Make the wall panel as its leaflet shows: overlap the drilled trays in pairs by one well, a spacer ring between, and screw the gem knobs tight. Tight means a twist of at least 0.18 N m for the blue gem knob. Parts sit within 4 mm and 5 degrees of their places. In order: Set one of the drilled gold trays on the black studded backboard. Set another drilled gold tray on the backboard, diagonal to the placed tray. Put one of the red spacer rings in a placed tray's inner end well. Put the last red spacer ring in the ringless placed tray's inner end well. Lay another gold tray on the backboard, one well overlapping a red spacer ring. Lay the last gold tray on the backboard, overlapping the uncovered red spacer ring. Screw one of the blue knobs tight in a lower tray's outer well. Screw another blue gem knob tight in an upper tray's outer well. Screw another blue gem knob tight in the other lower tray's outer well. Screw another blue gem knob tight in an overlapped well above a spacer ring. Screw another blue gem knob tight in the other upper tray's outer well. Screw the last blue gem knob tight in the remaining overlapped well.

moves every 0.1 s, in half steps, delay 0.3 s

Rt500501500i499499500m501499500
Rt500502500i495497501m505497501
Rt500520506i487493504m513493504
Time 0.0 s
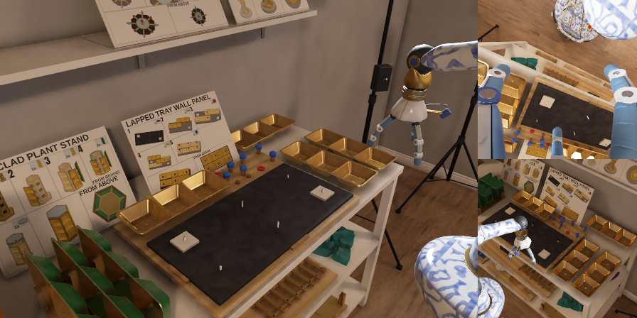C530 R617630497500600500424500435142t500418647i571541647m429541647e661551431

Rt500528507i487492504m513492504
Rt500528506i488493503m512493503
Rt500528502i492495501m508495501
Rt500526500i494497500m506497500
Rt500521498i495497499m505497499
Rt500514497i495497499m505497499
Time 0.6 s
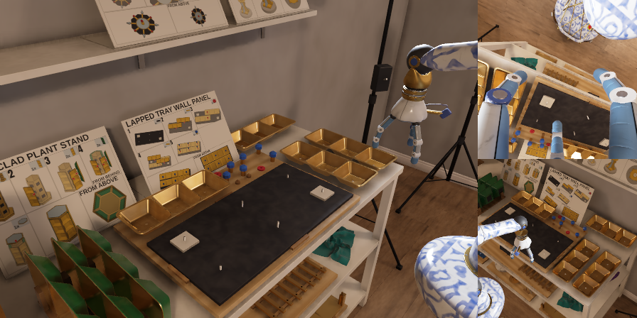C530 R617630497500600500424500435109t500445653i557533651m443533651e661551431

Rt500510496i495497499m505497499
Rt500510495i494497499m506497499
Rt500508495i494497498m506497498
Ri495497498m505497498
Ri495497498m505497498
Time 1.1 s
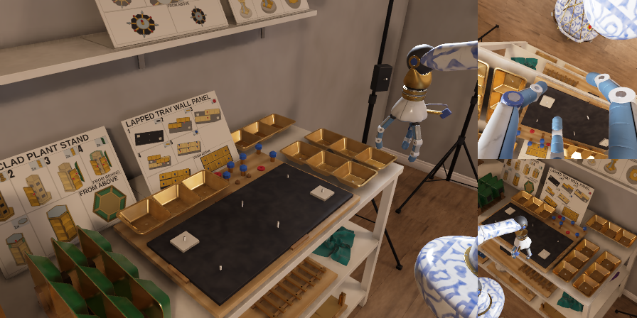C530 R617630497500600500424500435075t500475651i548528650m452528650e661551431

B502500500
B508501501
B515503503
B523505505
B530506506
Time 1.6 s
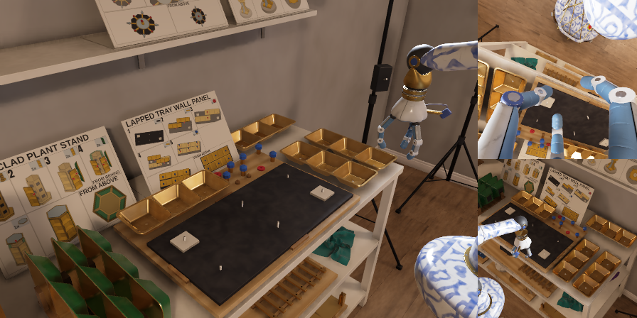C530 R617630497500600500424500435057t500483646i540523647m460523647e661551432

B536507507
B540507508
B543508508
B546509509
B547509509
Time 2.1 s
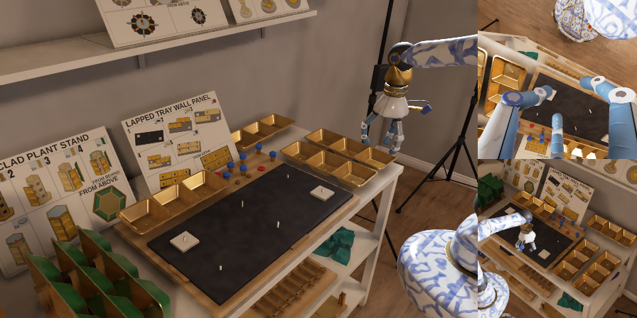C530 R605630505500600500426500433057t500483646i540523647m460523647e650551440

B546509509
B543508508
B539507508
B535506507
B529506505
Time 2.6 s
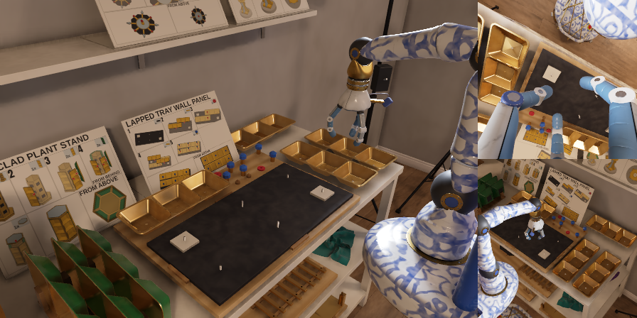C530 R582630518500600500428500431057t500483646i540523647m460523647e630551454

B522504504
B514503503
hold
hold
hold
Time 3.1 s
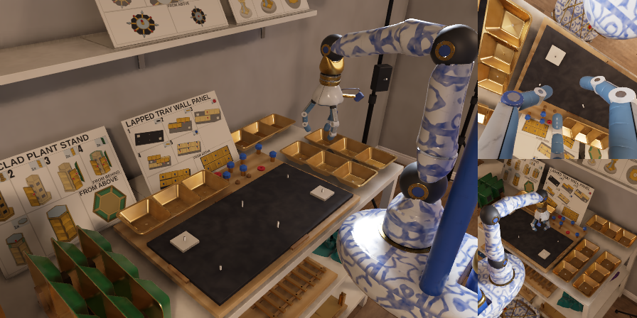C530 R566630526501600500429500429057t500483646i540523647m460523647e616551464

hold
hold
hold
hold
hold
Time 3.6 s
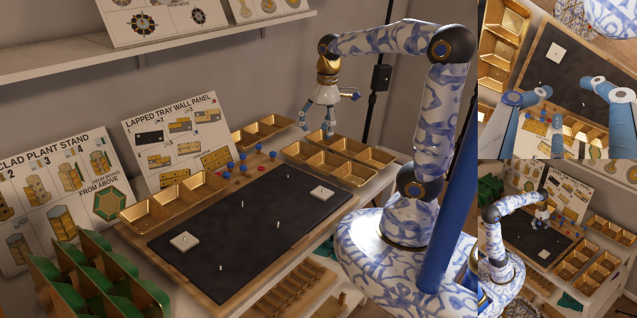C530 R565630527500600500430500429057t500483646i540523647m460523647e614551464

R502514514504500495500
R505530531509500491500
R509550551513500486500
R513564566519500483500
R514576578523498480500
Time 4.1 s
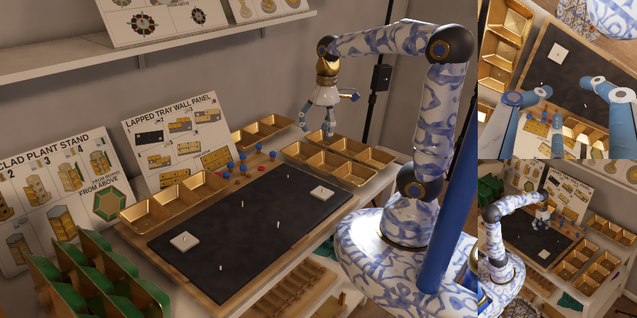C530 R565632529503600502430503429057t500483646i540523647m460523647e613551465

R514584584526498477500
R514588588529500476500
R515586586529498476500
R514586582529498476500
R512586574526498477500
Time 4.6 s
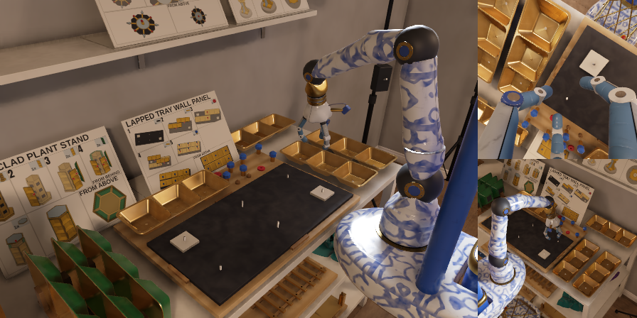C530 R570651549521596519433528431056t500483646i540523647m460523647e600554475

R508582553518498486500
R505576531510498494500
R503560512
R500544504
R500522500
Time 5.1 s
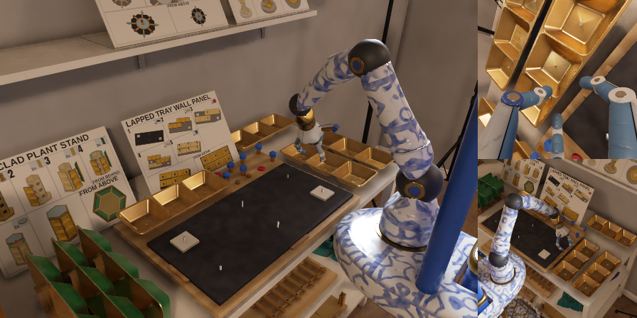C530 R573673567537586536441552438056t500483646i540523647m460523647e579565489

hold
hold
R500500500
R500502500
R504514497
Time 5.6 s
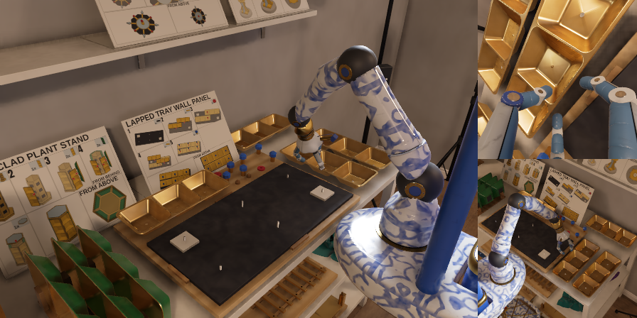C530 R574681569537585538441553439056t500483646i540523647m460523647e574570492

R506526496502500501500
R511534501
R514534504
R517528510499502502500
R517522515
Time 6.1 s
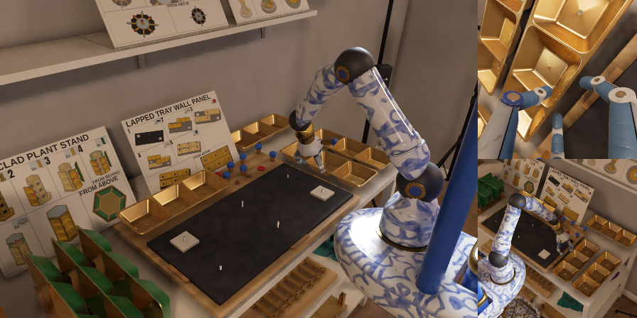C530 R574685568537585539441553439056t500483646i540523647m460523647e572571493

R516518517
R513516515
R507508508
hold
hold
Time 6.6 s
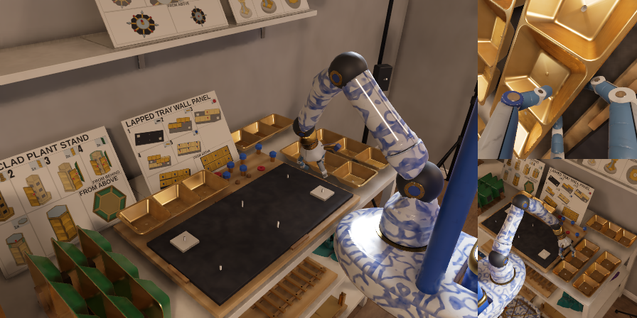C530 R579691571537585538440553439056t500483646i540523647m460523647e570575497

R500500500
Rt500505501i493496500m507496500
Rt500512495
Rt500515492
Rt500515491
Rt500513491
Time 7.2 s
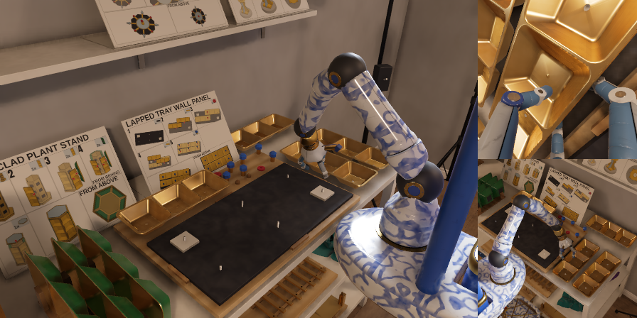C530 R579692572536585538440553439054t500484647i538522647m461522647e570576498

Rt500511492
Rt500510492
Rt500510493i499499499m501499499
Rt500511488i499497499m501497499
Rt500510492i499495498m501495498
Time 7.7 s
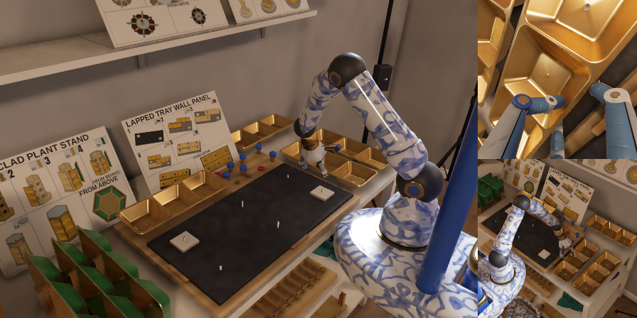C530 R579692572536585538440553439038t500505635i533519647m467520647e570576498

Ri499493498m502492498
Ri499491499m502490499
Ri497490499m503490499
R500496500
R500480500
R500460500
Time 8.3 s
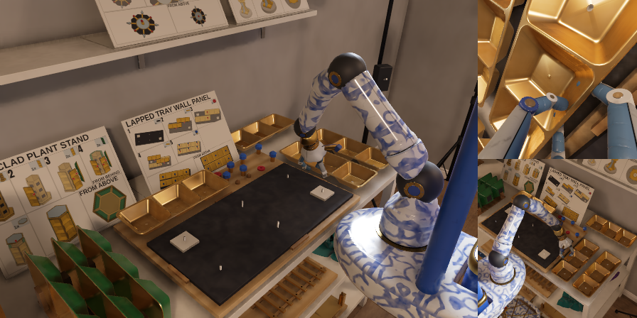C530 R579692572536585538440553439042t500509633i533521646m467521646e570576498

R500438500e525468474
R500424500
R489420495
R478426490501504498500
R463446485501522498500
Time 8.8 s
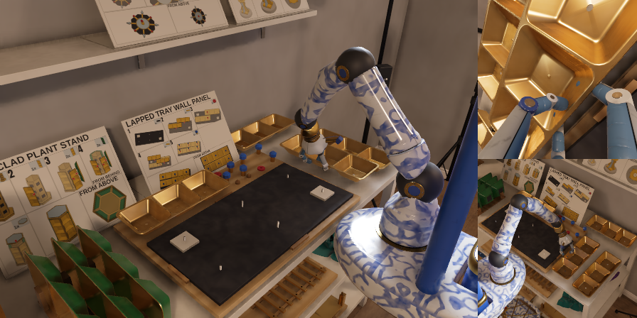C530 R579684572536585538440553439042t500509634i533521646m467521646e574571495

R448466478500542500500
R430484469498554499500
R420496464499558497500
R414502462499558497500
R417504461500558500500
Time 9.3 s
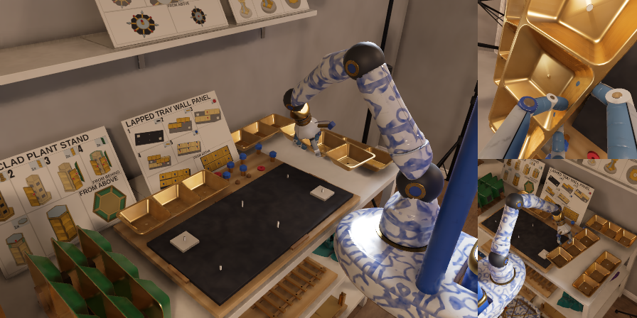C530 R572668569541585532432553449042t500509634i533521646m467521646e577567490

R419502460500558500500
R421502461498558499500
R426504461498560499500
R430504460500560500500
R435502460500558500500
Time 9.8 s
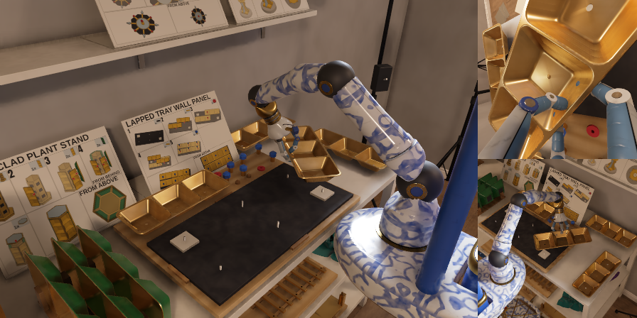C530 R548667557553585504415553495041t500509634i532521646m467521646e562580494

R436502461497558501500
R440504463497558501500
R444508465498556499500
R451518468498546499500
R461526475499532502500
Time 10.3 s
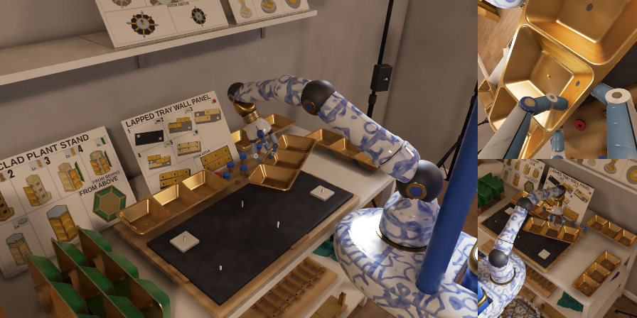C530 R530667545548585476425553539041t500509634i533521646m467521646e554595500

R480532486499518502500
R494534495
R500522500
R500508500
hold
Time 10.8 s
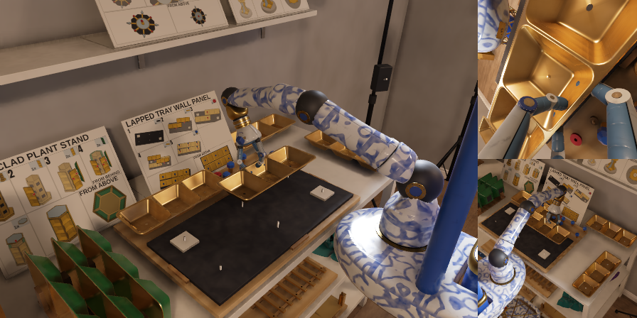C530 R520673538538585463440553559041t500509634i533521646m467521646e551603504

hold
hold
R497502501
R493506501
R492508503503498499500
R497508501
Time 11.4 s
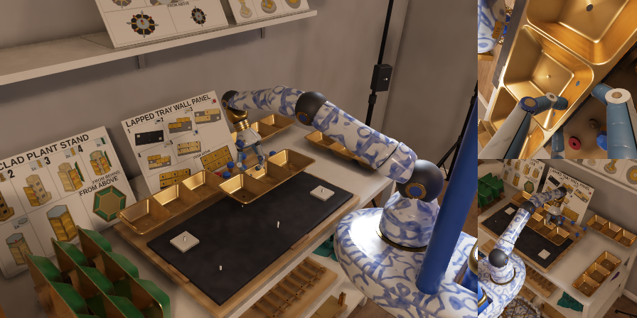C530 R520675539538585463439553559041t500509634i533521646m467521646e551604504

R500510500
R500510500
R500512500
R500510500
R500510500
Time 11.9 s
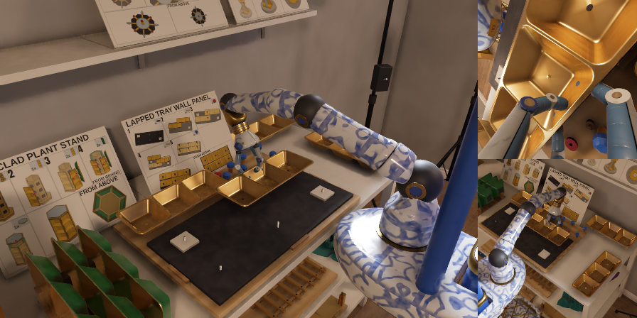C530 R518677539539585464439553559042t500509634i533521646m467521646e550606505

R500510500
R500510500
R500510500
R500512500
R500512500
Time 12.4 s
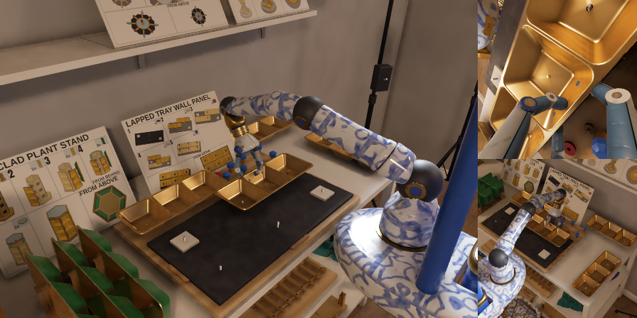C530 R518680539539585464439553559041t500508634i533521646m467521646e550608505

R500508500
R500504500
R501502498
R501502498
R500502500
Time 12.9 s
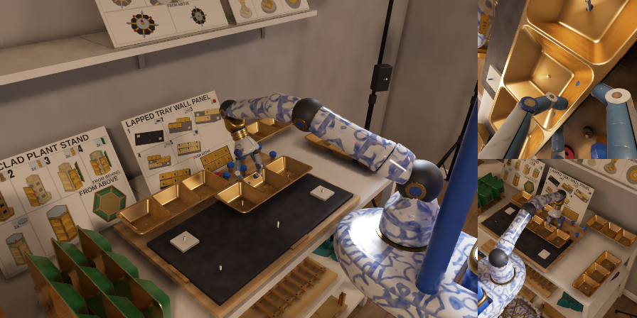C530 R518683539539585464439553559041t500508634i533521646m467521646e549609505

hold
hold
hold
Rt500486510i507504500m493504500
Rt500490507i508504500m492504500
Rt500491505i509503501m491504501
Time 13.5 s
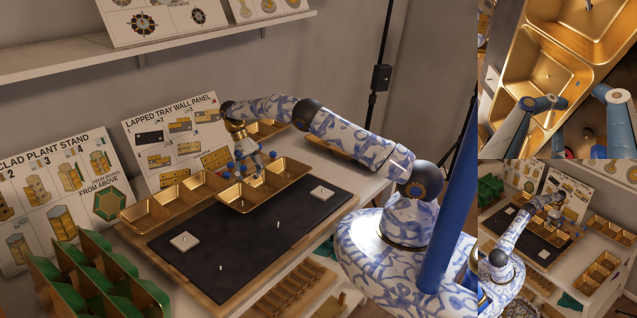C530 R518684539539585464439553559041t500509634i533521646m467521646e549610505

Rt500494501i505502500m495502500
Rt500494501i500499500m500499500
Rt500494501
Rt500492502
Rt500490504
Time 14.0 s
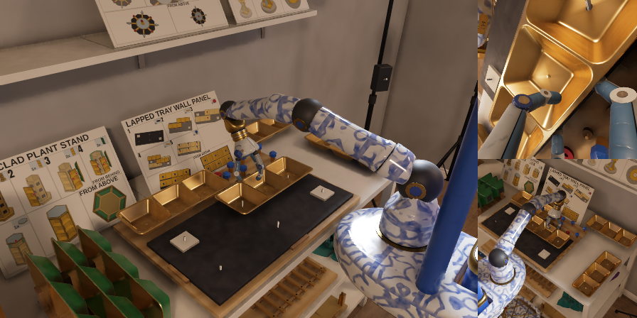C530 R518684539539585464439553559050t500497641i541524647m459524647e549610505

Rt500491505m501499500
hold
hold
hold
R492490507506500507500
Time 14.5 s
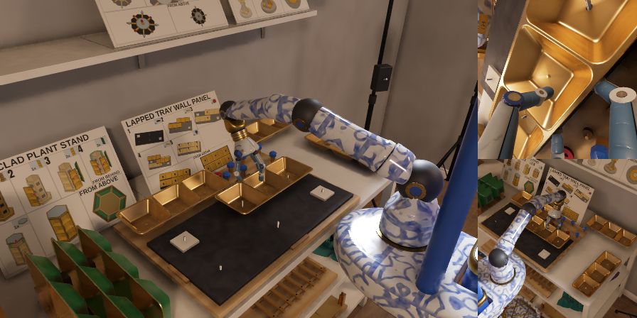C530 R518684539539585464439553559055t500485645i540523647m460523647e549610505

R484480515512500512500
R483470516515500516500
R486462516516500517500
R489444508516500517500
R492434498515496516500e517432459
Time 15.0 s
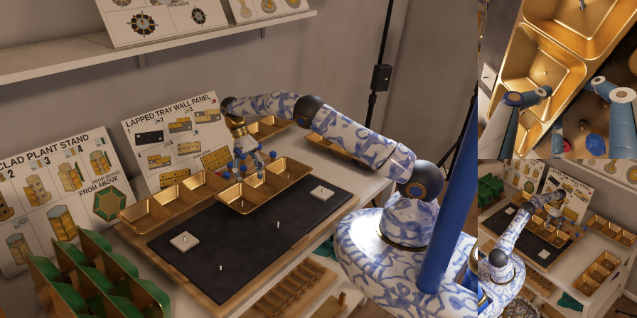C530 R516681541534589469436546562056t500483647i540523647m461523647e550607504

R482452483509474509500
R466478469503446499500
R452494457501422494500
R449498449500406491500
R445498443501398489500
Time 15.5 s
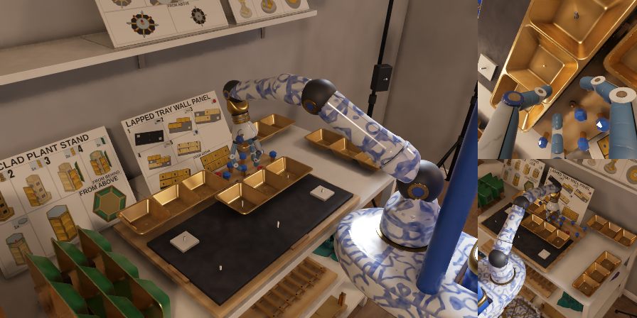C530 R512669541526595483424531557056t500483647i539523647m461523647e553593496

R441500443501396489500
R441500443502398492500
R443500442502398492500
R444498440503396493500
R445500443504398495500
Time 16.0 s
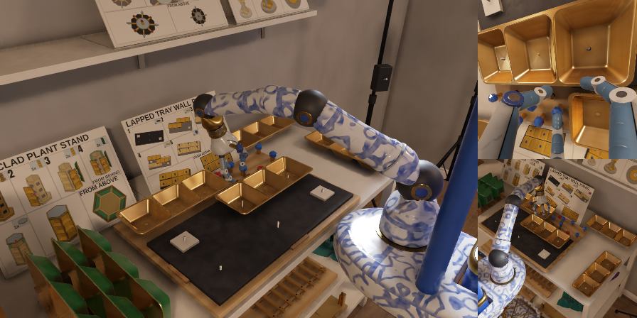C530 R497668528537592512410538478056t500483647i539523647m461523647e545596484

R445500443508398497500
R447500444509398500500e527452447
R448498442508398502500
R449498445508398502500
R451500450510398502500
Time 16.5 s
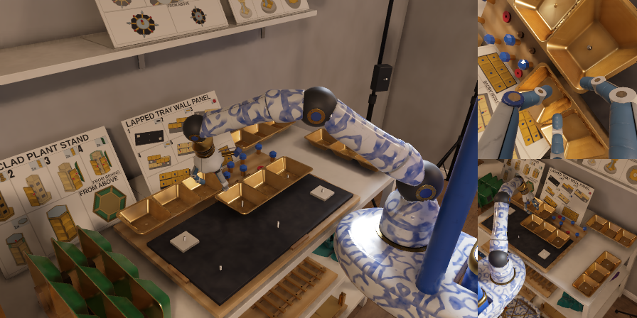C530 R483669515519590540460544420056t500483647i539523647m461523647e546588469

R453502454508400502500
R460506459506416501500
R468512469505436503500
R480522482501464503500
R492528494499488502500
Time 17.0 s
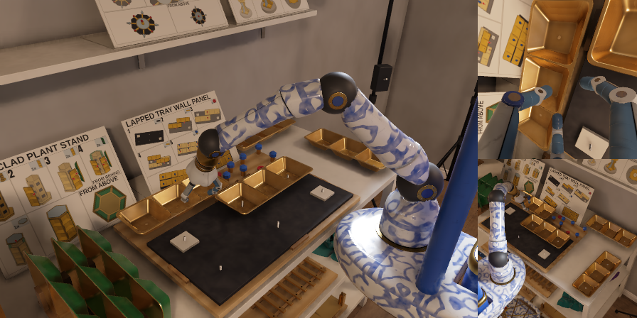C530 R467669500473586543546551428056t500483647i539523647m461523647e555577464

R497522501
R502508501
hold
hold
R498516504
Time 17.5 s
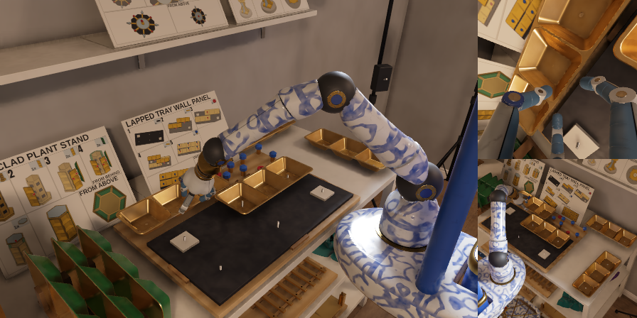C530 R462674496463585538561553441056t500483647i539523647m461523647e554578466

R495532506
R493540510
R490538513499500502500
R486532516
R485526517
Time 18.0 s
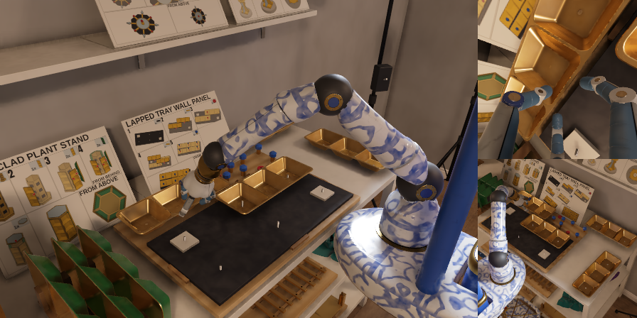C530 R462678497463585537561553440056t500483647i539523647m461523647e553579466

R483520516
R486516516
R491510509
hold
hold
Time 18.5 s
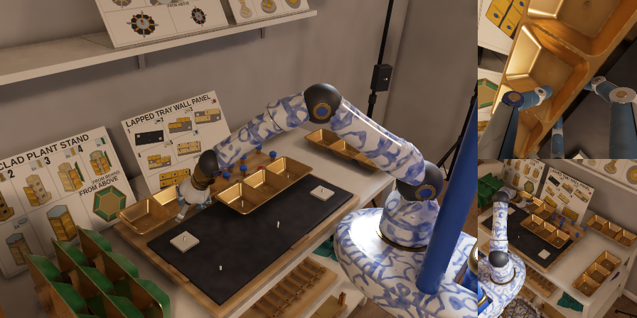C530 R458686502462585537560553440056t500483647i539523647m461523647e548586468

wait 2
Rt500506500i493496500m506496500
Rt500514494
Rt500515492
Rt500515491
Rt500514490
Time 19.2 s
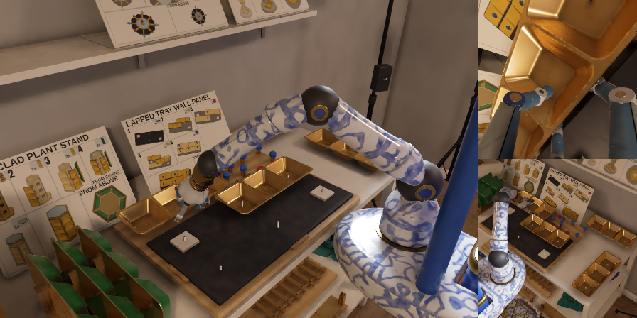C530 R457687502462585537560553440050t500486647i537521647m463521647e547587469

Rt500512491
Rt500511492
Rt500510491i500498500m502498500
Rt500512488i500496500m503497500
Rt500510492i500494500m503494500
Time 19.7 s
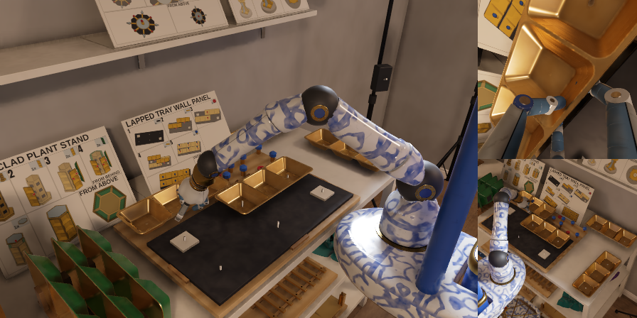C530 R457687502462585537560553440040t500506635i533520647m467520647e547587469

Ri499491500m503491499
Ri498491500m504489499
R500496500i497490499m505489498
R500480500
R500460500
R503438499
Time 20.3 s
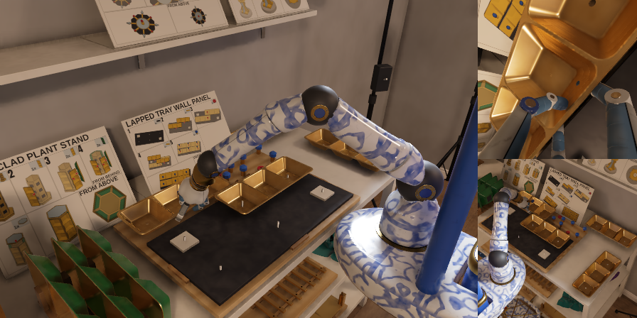C530 R457687502462585537560553440042t500509634i533521647m468521647e547587469

R507426494
R525432481
R547446462
R567468443e553444459
R581488432e554448450
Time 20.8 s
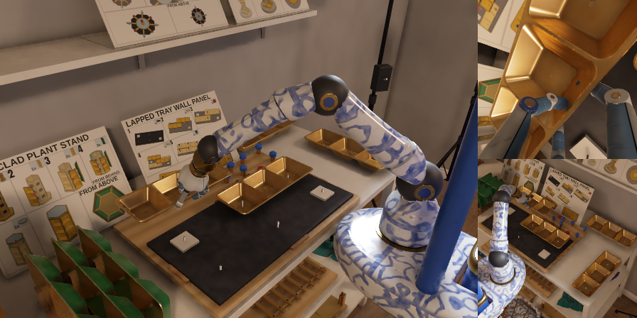C530 R458673501462585537560553440042t500509635i533521647m468521647e552581470

R587498428e555454453
R590500425499500497500e558460457
R590500425
R588502426
R590502427
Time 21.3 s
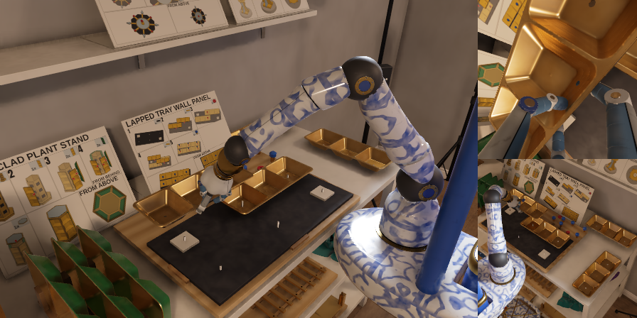C530 R477667485461584537560554440041t500509635i533521647m468521647e566567460

R590502425
R590500425
R586504430
R576516438502500496500
R561528449
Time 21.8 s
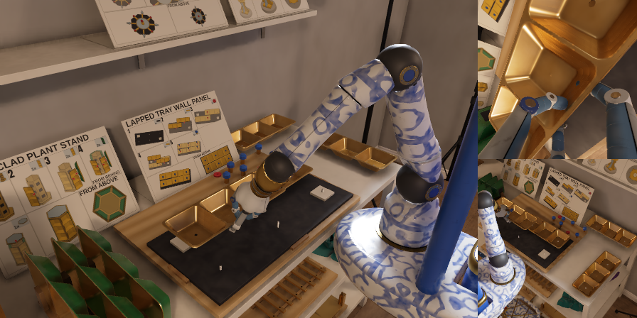C530 R501667465461585537560553441041t500509635i533521647m468521647e582559451

R534534470
R511534490
R503522499
R502508501498500499500
hold
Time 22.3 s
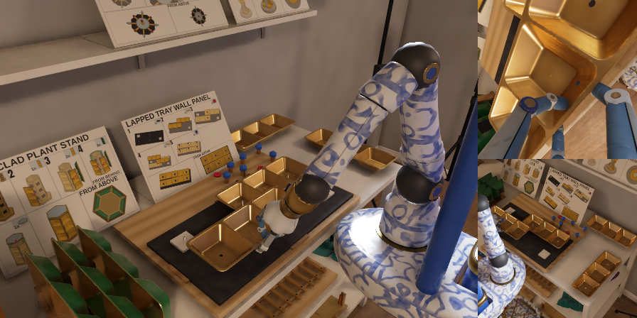C530 R515673452462585537561553441041t500509635i533521647m468521647e588557447

R500498500
hold
R497502501498500499500
R493506501
R493508501497500496500
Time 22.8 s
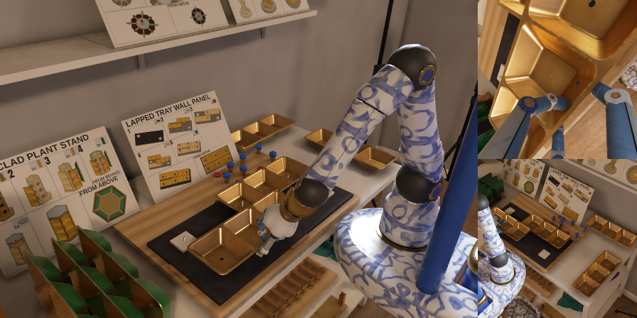C530 R516675452462585537561553441041t500509635i533521647m468521647e587558446

R497510501
R499510502
R500510500
R500510500
R500510500
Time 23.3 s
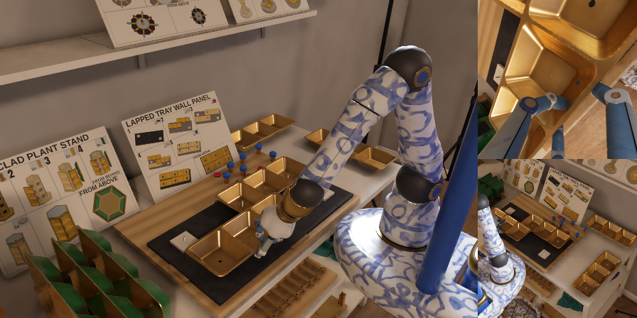C530 R515677453464586535562550440041t500508635i533521647m468521647e585558446

R502512501
R502512501
R500510500
R500510500
R500508500
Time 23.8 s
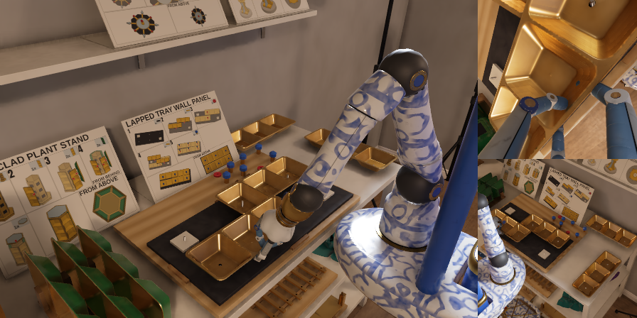C530 R515680453464586535562550440041t500509635i533521647m468521647e582560445

R500506500
R500504500
R500504500
hold
hold
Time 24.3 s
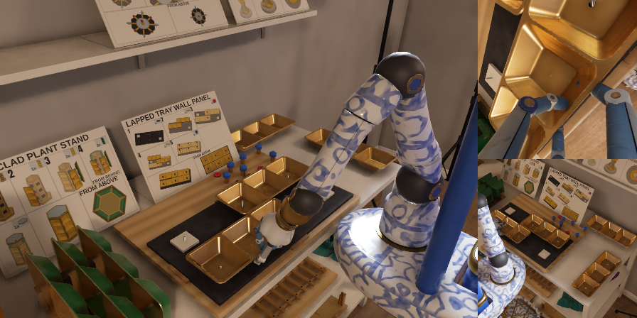C530 R514683453464586535562550440041t500509635i533521647m468521647e580561443

hold
Rt500486510i507504500m493504500
Rt500488508
Rt500494502i508504500m492504500
R500500500t500494502
Rt500494502i501500500m499500500
Rt500494501i499499500m501499500
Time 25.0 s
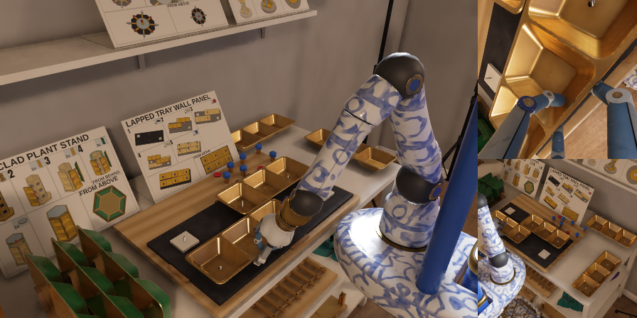C530 R514683453464586535562550440041t500500641i537523647m464522647e580561443

Rt500493502i498498500m501498500
Rt500492502
Rt500491503
Rt500492502
Rt500492501i500499499
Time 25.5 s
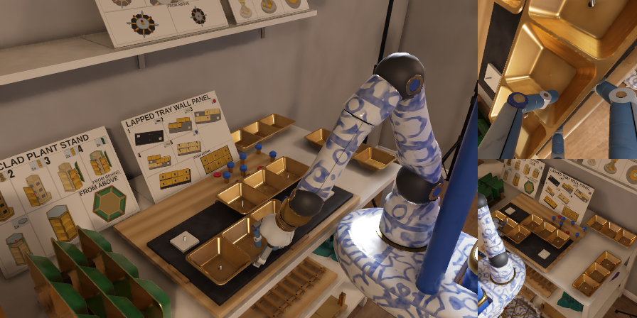C530 R514683453464586535562551440050t500493642i540524647m461524647e580561443

Rt500492501
R503498499t500491501i500498499
R508492493494500495500t500491501
R516484485490500489500t500490501i500499500
R516474485487500485500t500491501i500501501
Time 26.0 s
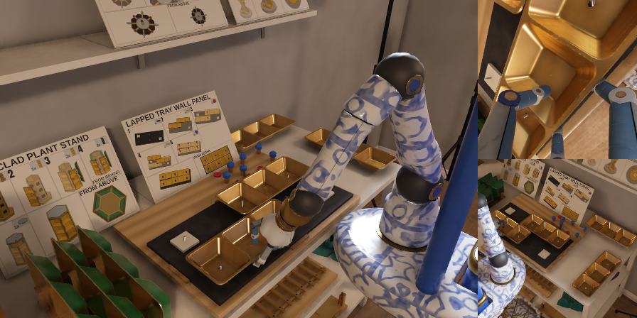C530 R514683453464586535562551440058t500479646i539523647m461523647e580561443

R513466486484500483500t500491500
R507450494484500483500t500495500
R503438499484500483500
R500444500
R500460500495500496500
